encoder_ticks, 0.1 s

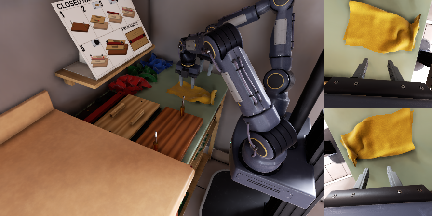R joints 18 16 12 104 -19 59 -70, 425 -280 107, 2 12 -99, 96 -28 -2, 47. L joints -32 50 9 78 -19 63 -42, 463 -104 104, 0 -13 -99, -100 0 0, 50. Torso joints 439. Base. Camera 161 797 680, 35 -71 -61, -89 -45 1
2256,2235,2189,3234,1829,2714,1250,47,1685,2611,2152,2933,1830,2760,1575,50,439,0,0,2048

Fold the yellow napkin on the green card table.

2229,2221,2170,3268,1819,2692,1379,44,1684,2639,2147,2891,1824,2778,1568,47,439,0,0,2048
